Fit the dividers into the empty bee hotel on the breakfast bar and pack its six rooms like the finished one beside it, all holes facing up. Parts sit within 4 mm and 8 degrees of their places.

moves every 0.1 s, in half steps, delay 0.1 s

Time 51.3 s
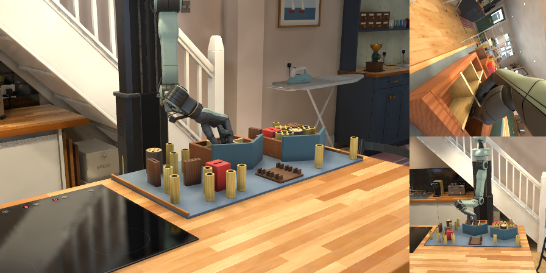C514 R520622686540586469574490567005t520541649i531565650m509565651r486551568e466586763

Rt500495500i500506500m500505500r500500501
Rt500493499i500512499m500510499r500498505
Rt500495500i500513499r500497508
Rt500499500i500510499r500498508
Rt500502500m500501500r500499506
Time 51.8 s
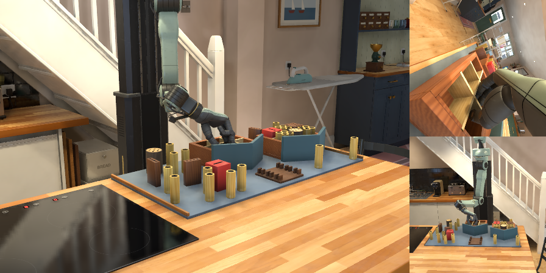C514 R520622686540586469574490567023t519535649i531579649m509576650r487548577e466586763

hold
R500496500i500500501
R500488500i500499500r500500501
R500472500i500496500
R500456500i500495500
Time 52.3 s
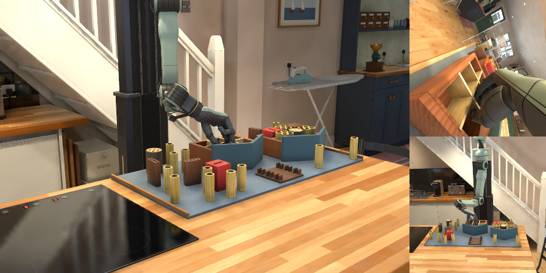C514 R520618686540586469574490567020t519537649i531578649m509575650r487548580e466586763

R500446500
R500442500
R500452500
R501470498
R501486498
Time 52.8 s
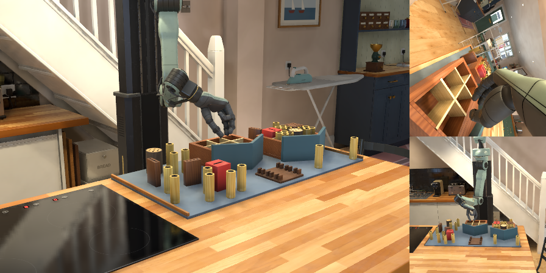C514 R520606686540586469574490567019t519537649i531575650m509575650r487548580e466585760

R500492500
hold
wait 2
Rt500498500i500502501
Rt500488502i499515503m499491493
Rt500471503i498532503m498478472
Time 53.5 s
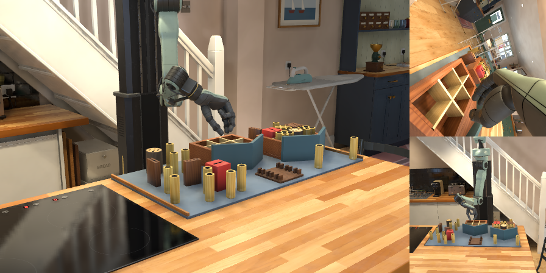C514 R520605686540586469574490567021t519536649i531577650m509575650r487548580e466585759

Rt500463501i494540500m499478453
Rt501465498i492533496m500491455
Rt500476496i493518496m501498473
Ri495507498m501499490
Ri497502499m501500494
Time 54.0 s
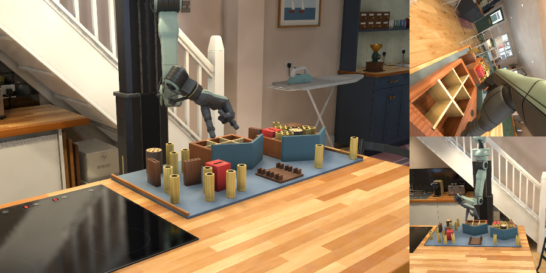C514 R520605686540586469574490567080t519488648i521624649m508552594r487548580e466585759

hold
R506500501t500505501i499497501
R518500504t500509501i500493501
R538500507500502500500t500511501i500490501
R560500509497504501500t500510500i500490500
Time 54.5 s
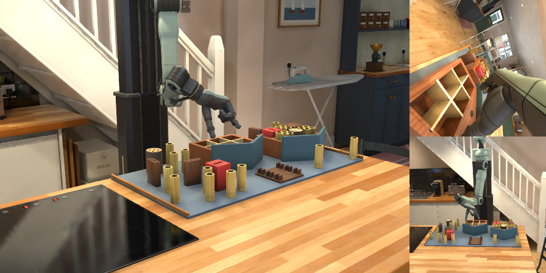C514 R523606686540586469574490567073t520494649i520619650m508553590r487548580e467585760

R579500513497504501500t500510500i500491500
R596500516497506501500t500511500i500491500
R604500517496508500500t500511500i500490500
R606498518497508498500t500511500i500489500
R606498518497508498500t500511500i500489500
